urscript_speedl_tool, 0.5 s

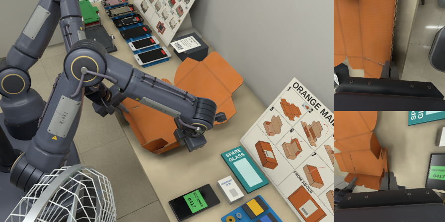R 76 853 609, -15 94 30, 43 33 -84, 2. L -130 939 800, 49 84 22, -74 53 -40, 3. Base. Camera 977, 2 76 65, 100 -3 0

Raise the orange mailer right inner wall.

speedl(in_tool([-0.001, -0.153, 0.026, -0.89, 0.00, 0.00]), a=5) # right
rq_move(255) # right
speedl(in_tool([0.000, 0.001, 0.003, 0.00, -0.03, 0.01]), a=5) # left
rq_move(255) # left
set_base([0.000, 0.000, 0.000])
